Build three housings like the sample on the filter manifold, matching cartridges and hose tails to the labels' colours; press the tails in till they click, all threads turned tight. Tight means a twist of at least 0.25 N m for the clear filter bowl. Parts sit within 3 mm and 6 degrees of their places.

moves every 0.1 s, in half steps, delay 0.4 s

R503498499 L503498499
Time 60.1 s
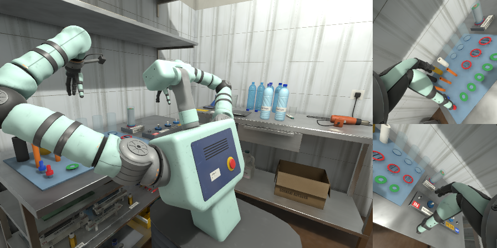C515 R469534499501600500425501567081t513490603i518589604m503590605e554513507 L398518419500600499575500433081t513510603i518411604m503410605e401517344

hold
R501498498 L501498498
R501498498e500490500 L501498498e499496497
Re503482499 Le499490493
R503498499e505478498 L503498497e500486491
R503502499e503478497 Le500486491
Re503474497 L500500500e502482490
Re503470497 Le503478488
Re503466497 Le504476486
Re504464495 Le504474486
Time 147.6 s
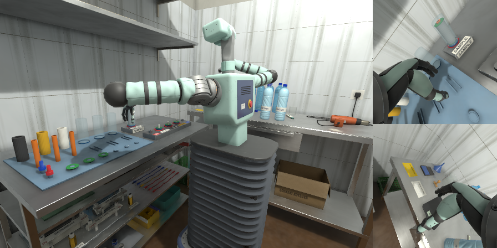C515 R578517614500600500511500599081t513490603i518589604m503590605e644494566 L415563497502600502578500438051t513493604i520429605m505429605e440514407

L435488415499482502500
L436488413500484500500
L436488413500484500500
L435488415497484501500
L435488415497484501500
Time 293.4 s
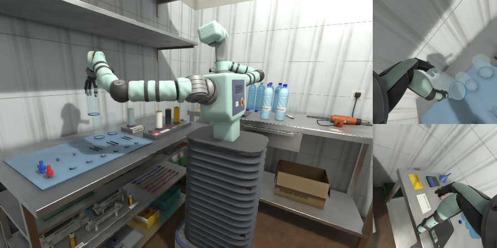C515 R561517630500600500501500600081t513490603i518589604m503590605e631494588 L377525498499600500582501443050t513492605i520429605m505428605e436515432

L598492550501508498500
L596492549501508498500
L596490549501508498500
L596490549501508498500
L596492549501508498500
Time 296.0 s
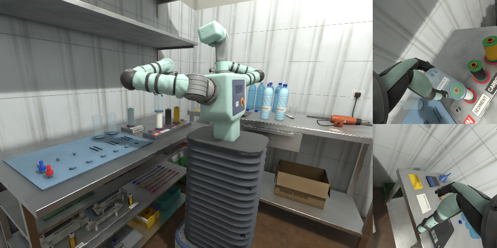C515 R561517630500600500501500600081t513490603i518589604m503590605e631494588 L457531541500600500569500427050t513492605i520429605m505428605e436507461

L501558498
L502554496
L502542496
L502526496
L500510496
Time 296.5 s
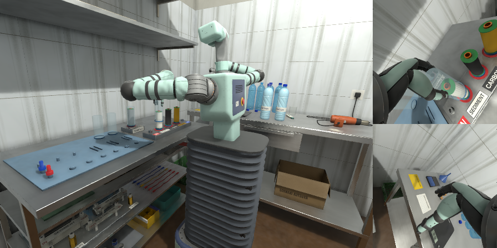C515 R561518630500600500501500600081t513490603i518589604m503590605e631494588 L457548541500600500569500427050t513492605i520429605m505428605e436520459

hold
L501498498
hold
hold
L501498498500506500500
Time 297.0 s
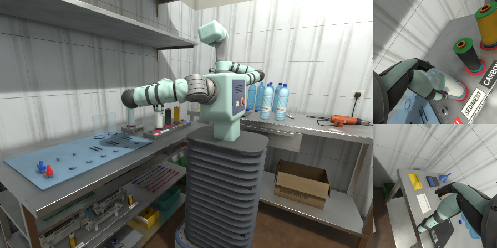C515 R561517630500600500501500600081t513490603i518589604m503590605e631494588 L457556541500600500569500427050t513492604i520429605m505429605e437525458

L501498498500516500500
L501500498500546500500
L501500498500578500500e504544456
L500500496502592501500
L499500497502596501500
L501500498500594500500e507522494
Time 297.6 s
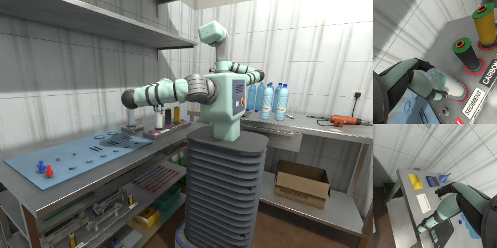C515 R561517630500600500501500600081t513490603i518589604m503590605e631494588 L457556541500600500561499421050t512492604i520430605m505429605e437528455

L499500497500594500500
L498500499500596500500
L500500500500594500500e505502544
L501500498501594498500
L501500498501594498500
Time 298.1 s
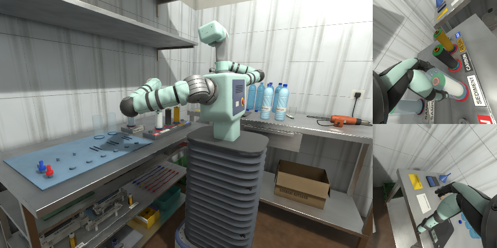C515 R561517630500600500501500600081t513490603i518589604m503590605e631494588 L457556540500600499479499402050t513492604i520430605m505429605e439535450

L500500500500596500500
L500500500500596500500
L503500499500596500500t501468493i499515498m500515497
L502498501502588501500
L500498500502556501500
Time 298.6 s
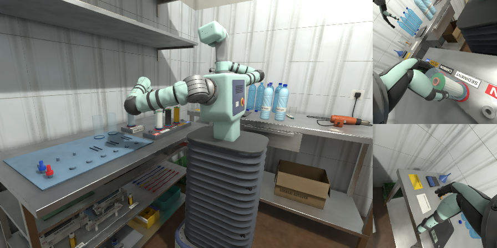C515 R561517630500600500501500600081t513490603i518589604m503590605e631494588 L456556540500600500411500454050t514492604i520430605m505429605e440531465

hold
Lt498468493i498516498m499515497
hold
Lt498476496i498512499m500511498
L503500499500502500500t500492500i500504500m500504500
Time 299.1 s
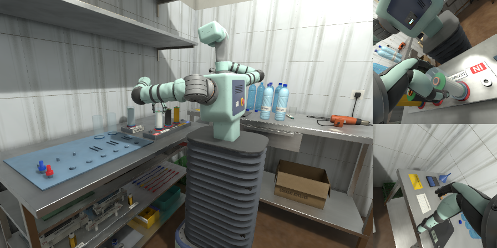C515 R561518630500600500501500600081t513490603i518589604m503590605e631494588 L456556541500600501402500522051t516492604i521429605m506429605e443523478

Lt501501500i500499500m501500500
Lt501501500m500499500
Lt500501500i500498500m500498500
Lt500501500i500497500m500497500
L501496498499494502500t499506500i500494500m500494500
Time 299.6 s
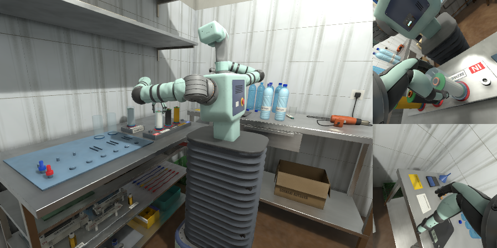C515 R561517630500600500501500600081t513490603i518589604m503590605e631494588 L456556541500600501403500523052t515494605i521429605m505429605e443523478

L502496496499456502500t498508500i499493500m500493500
L502498496500416500500t498505500i499496500m500496500e485546441
L500498496501400498500t498501500i499499500
L500496496501396498500
L500496496500396500500t499498500e491532426
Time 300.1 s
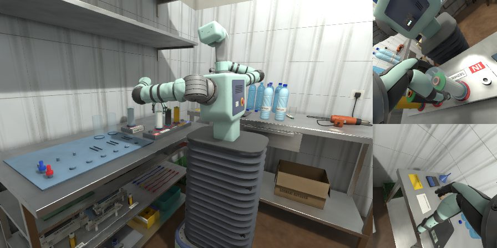C515 R561518630500600500501500600081t513490603i518589604m503590605e631494588 L456557541499600500401499517062t515498605i521424605m506424605e442525475

L501498498500398500500
L503498499503398499500
L501498498503398499500e496502455
L500498496500398500500
L501496498500398500500e493482495
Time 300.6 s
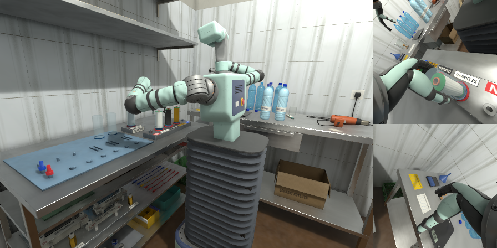C515 R561517630500600500501500600081t513490603i518589604m503590605e631494588 L456557541499600499429499429067t513501605i520421605m506421605e439534456

L501496498500398500500
L501498498500398500500
L501498498502396501500
L502496501502396501500
L503496499500396500500
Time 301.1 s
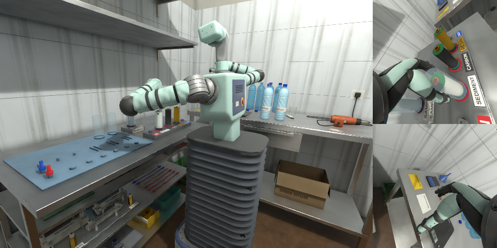C515 R561517630500600500501500600081t513490603i518589604m503590605e631494588 L457557541500600499518499402066t513500605i520421605m506421605e437530451

L501496498500404500500
L499494497499440502500
L497494497499478502500
hold
hold
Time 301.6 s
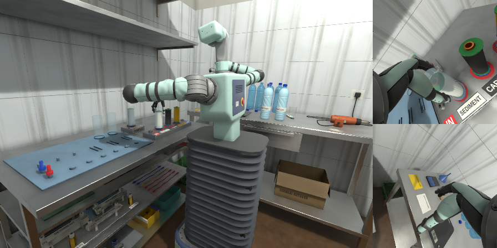C515 R561517630500600500501500600081t513490603i518589604m503590605e631494588 L457557541500600500591500459066t513500605i520421605m506421605e438512470

L502498496
hold
Lt500495500i500505500m500506500
Lt500489500i500511500m500511500
Lt500488500i500511500m500512500
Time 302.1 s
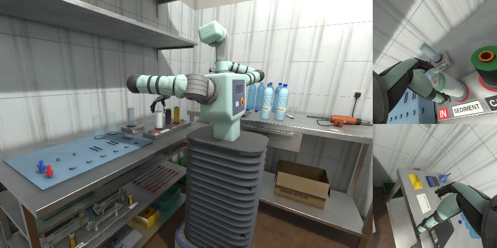C515 R561517630500600500501500600081t513490603i518589604m503590605e631494588 L456557541499600500597501476066t513500605i520421605m506421605e439509472

Lt500489500i500511500
Lt500495500i500501500m500502499
Lt500484499i499505500m499507499
Lt501473496i499510499m499512497
Lt501472495i499512499m499513497
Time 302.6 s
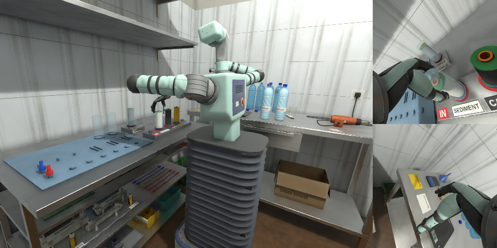C515 R561517630500600500501500600081t513490603i518589604m503590605e631494588 L456557541499600500597501476053t513494605i520429605m506428606e439509472

L501496498501502498500t501472495i499514499m500515497
L499496497501508498500m500516497e497518492
L502498496500532500500e492546474
L502498496500568500500t501472494i499514498m500515497
L502498496500594500500
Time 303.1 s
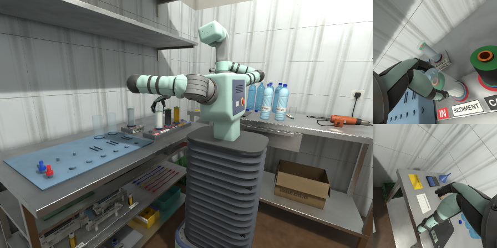C515 R561517630500600500501500600081t513490603i518589604m503590605e631494588 L457557541500600500597500476051t514492605i520429606m505428605e439509472

L500498496502602501500
L500498496502602501500
L499498497500602500500
L499498497500602500500e506534466
L499498497503602499500
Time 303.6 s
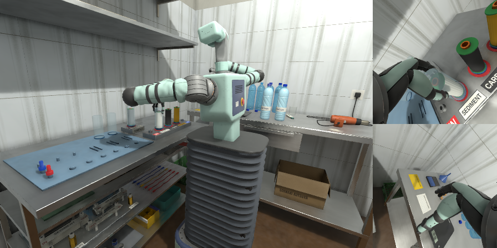C515 R561517630500600500501500600081t513490603i518589604m503590605e631494588 L457557541500600499563499422051t513492605i520430605m505429605e437527457

L498498499503602499500
L498498499500602500500e506506531
L500498500500602500500
L500498500500602500500t498471495m500514497
L500498500500602500500
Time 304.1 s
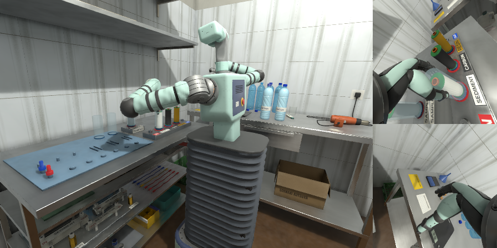C515 R561517630500600500501500600081t513490603i518589604m503590605e631494588 L457557541500600500472500404051t515493605i521430605m505429605e438535450

L500498500500602500500
L502498501500604500500
L502498501500604500500
L502498501500580500500
L502496501500538500500
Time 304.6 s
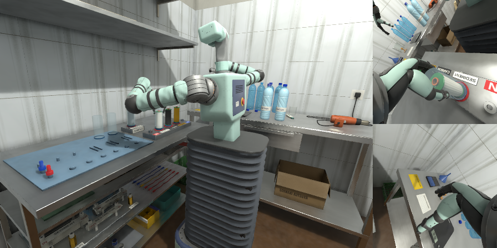C515 R561517630500600500501500600081t513490603i518589604m503590605e631494588 L456557540500600500406500467051t515493605i521430605m506429605e440530466

hold
hold
L501498498
hold
hold
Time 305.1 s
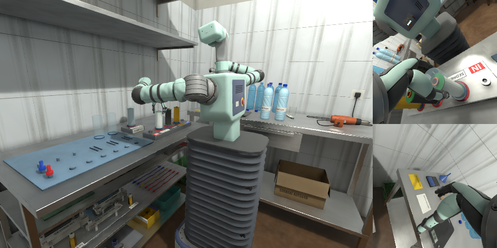C515 R561517630500600500501500600081t513490603i518589604m503590605e631494588 L456557540500600501402500522051t515493605i521430605m506429605e443523478

hold
L502498501t498475496i498511499m500512498
L503498503500502500500t499490499i499505500m500505499
Lt500501500i500499500m500499500
Li500499500
Lt499502500i500499500m500499500
L503496499498494499500t499502500i500498500m500498500
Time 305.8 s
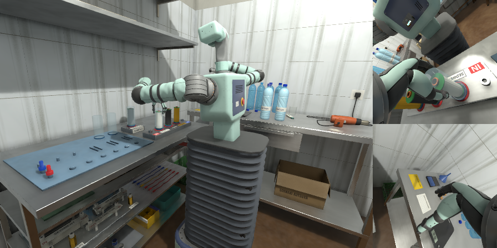C515 R561517630500600500501500600081t513490603i518589604m503590605e631494588 L456557540500600501403500522051t514493605i521430605m506429605e443523478

L502496496498456499500t499504500i500496500m500496500
L502496496499416502500t498507500i499493500m499493500
L501498494502400501500t498505500i499495500m499495500
L500498496502396501500t499502500
L499496497500396500500t499499500e491530426
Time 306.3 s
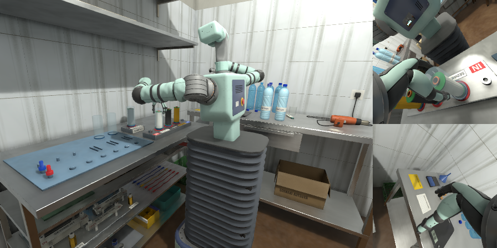C515 R561518630500600500501500600081t513490603i518589604m503590605e631494588 L457557541500600499401500517057t515496605i521427605m506427605e442524475

L501496498501398498500t500498500
L501498498503398499500
L501498498502398501500e491496455
L501496498500398500500
L501496498501398498500e495482496
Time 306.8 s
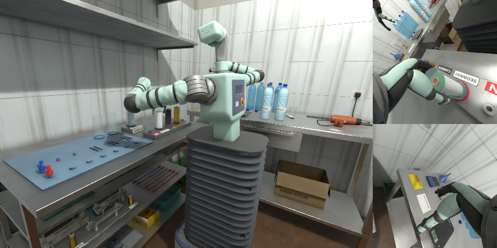C515 R561517630500600500501500600081t513490603i518589604m503590605e631494588 L456557541499600499429499429068t513501605i520421605m505421605e438532455

L501496498503396499500
L503496499502396501500
L503498499500396500500
L501498498500396500500
L501496498500398500500
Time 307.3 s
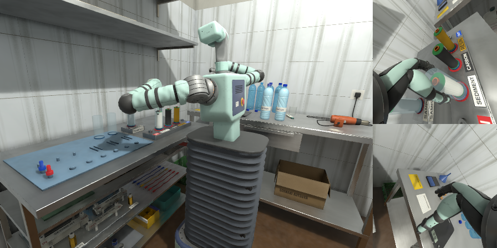C515 R561517630500600500502500600081t513490603i518589604m503590605e631494588 L456557541500600499518499402066t513500605i520421605m505421605e437528450

L499496497499404502500
L499496497499440502500
L499494497499478502500
hold
hold
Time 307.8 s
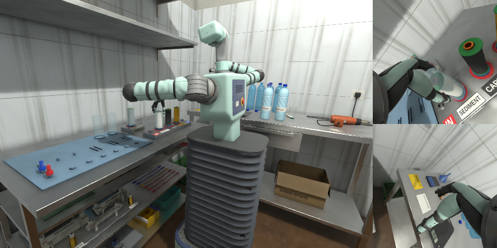C515 R561518630500600500501500600081t513490603i518589604m503590605e631494588 L457557541501600501591500459066t513500605i520421605m505421605e438511470

hold
hold
Lt500495500i500506500m500506500
Lt500490500i500511500m500511500
Lt500489500i500512500m500512500
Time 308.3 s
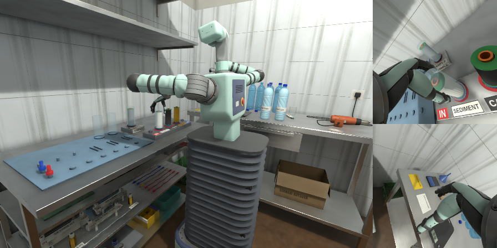C515 R561517630500600500501500600081t513490603i518589604m503590605e631494588 L456557541499600500597501476066t513500605i520421605m505421605e439508472

Lt500490500i500511500m500511500
Lt500496500i499502500m500502500
Lt500485499i499506500m500506499
Lt501474496i498510499m500511497
Lt501472496i499513499m500513497
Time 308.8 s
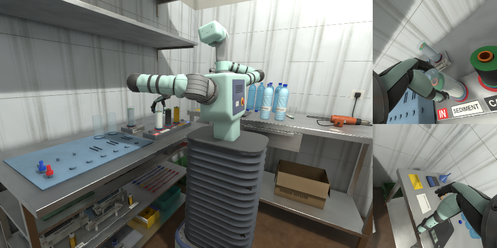C515 R561517630500600500501500600081t513490603i518589604m503590605e631494588 L456557541499600500597501476053t513494605i521429605m505428606e439508472

L502498496501502498500t501472494i499515498m500515496
L502498496501508498500
L502498496498532499500
L502498496498570499500
L502498496500594500500
